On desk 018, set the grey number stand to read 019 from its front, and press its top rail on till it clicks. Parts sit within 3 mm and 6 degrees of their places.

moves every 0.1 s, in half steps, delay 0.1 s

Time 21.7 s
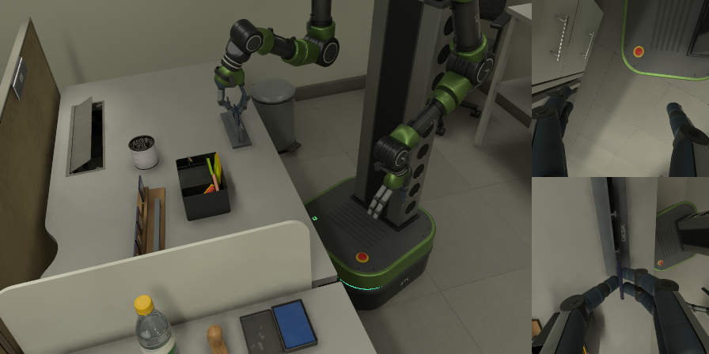C541 R466697559508600502596492527000t500491645i512509646m488509646e536677616 L584764513486598489578517560126t500575645i512426647m488426647e638664554

R501514502
R501514502
R500512500
R502512499
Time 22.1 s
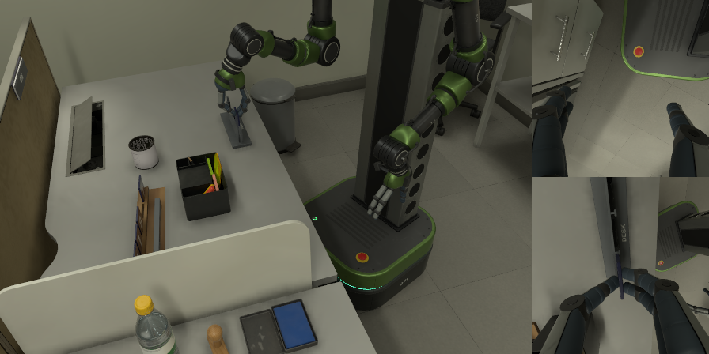C541 R466700559508600502596492527000t500491645i512509646m488509646e537676616 L584764513486598489578517560126t500575645i512426647m488426647e638664554

R500512500
R500514500
R501514502
R502514501
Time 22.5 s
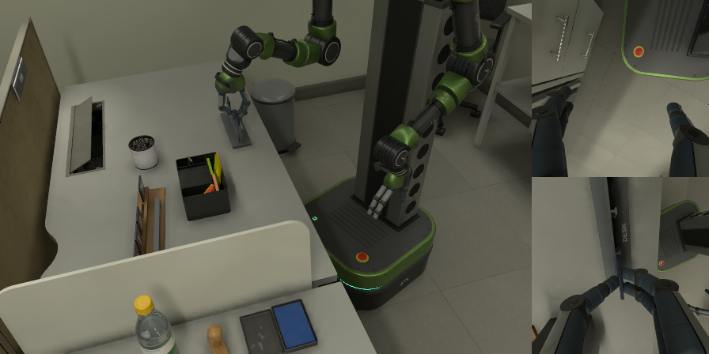C541 R466702559508600502596492527000t500491645i512509646m488509646e537676617 L584764513486598489578517560126t500575645i512426647m488426647e638664554

R502512501
R500512500
R500514500
R500514500
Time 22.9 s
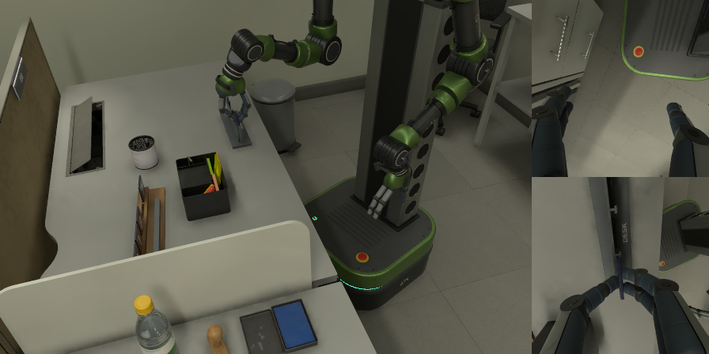C541 R466705559508600502596492527000t500491645i512509646m488509646e538676618 L584764513486598489578517560126t500575645i512426647m488426647e638664554

R501514502
R501512502
R500512500
R502510499
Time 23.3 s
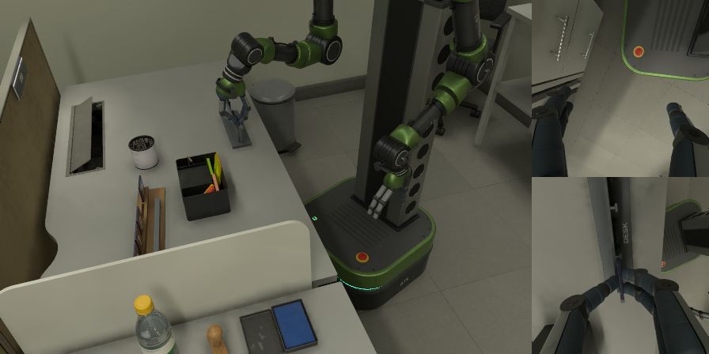C541 R466707559508600502596492527000t500491645i512509646m488509646e539676618 L584764513486598489578517560126t500575645i512426647m488426647e638664554

hold
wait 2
Rt500507497i500493497m500493497
R500496500t500502499i500498499m500498499
R500486500t500499500i500501500m500501500
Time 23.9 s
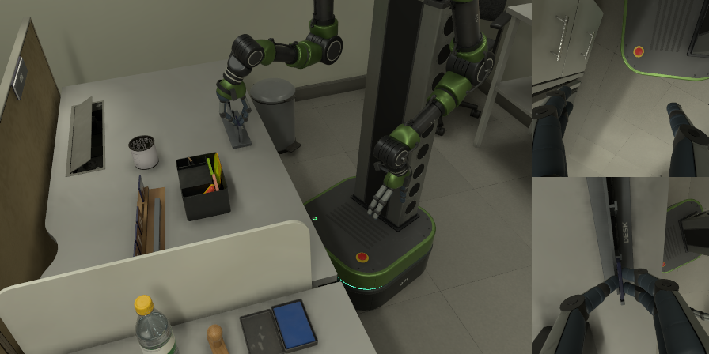C541 R466708559508600502596492527001t500491645i512509646m488509646e539676618 L584764513486598489578517560126t500575645i512426647m488426647e638664554

R500472500t500498500i500502500m500502500
R496450499t500497500i500503500m500503500
R488432495t500496500i500504500m500504500
R459434480500502500500t500495500i500505500m500505500
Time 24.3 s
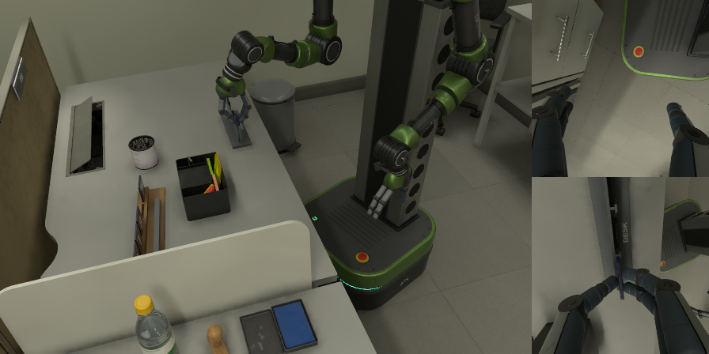C541 R466702559508600502596492527006t500488645i512511647m488511647e536676616 L584764513486598489578517560126t500575645i512426647m488426647e638664554

R430448463501504502500t500496500
R403470450
R391486443500504500500
R386494440500504500500t500499500
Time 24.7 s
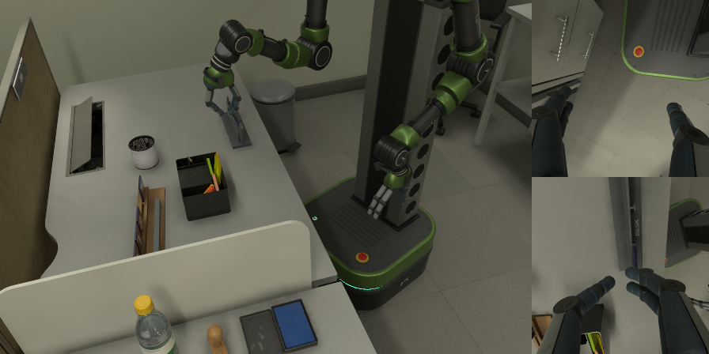C541 R454694552507600502596492525014t500484645i512516647m488516647e523675604 L584764513486598489578517560126t500575645i512426647m488426647e638664554

R386498440499506502500
R387498442
R387498442499504502500
R389498441499504502500
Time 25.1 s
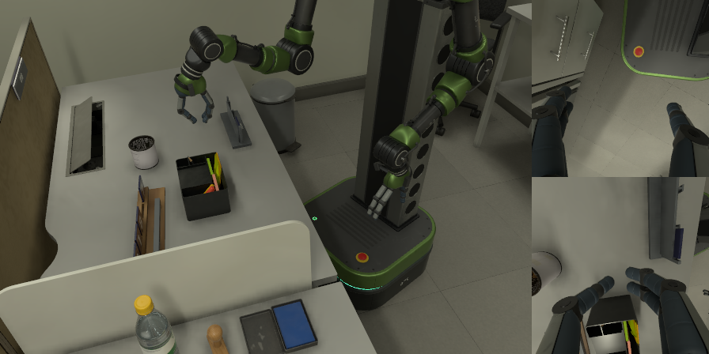C541 R434694542507600502597492523015t500483645i512516647m488516647e507670593 L584764513486598489578517560126t500575645i512426647m488426647e638664554

R387498442499506502500
R387498442
R388496439499506502500
R388498439
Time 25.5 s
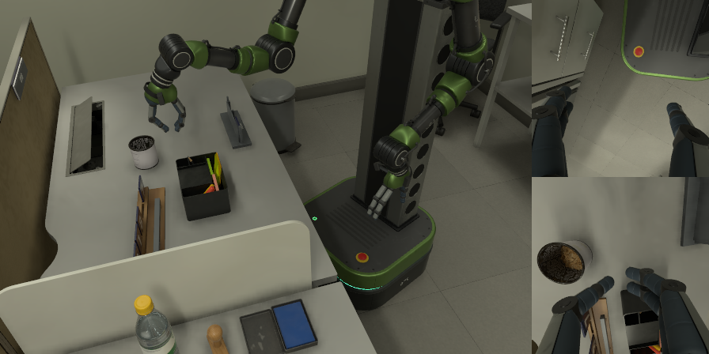C541 R414694532507600502598493520015t500483645i512516647m488516647e492661582 L584764513486598489578517560126t500575645i512426647m488426647e638664554

R391498441499504502500
R398498447499504502500
R411498454499504502500
R432498464
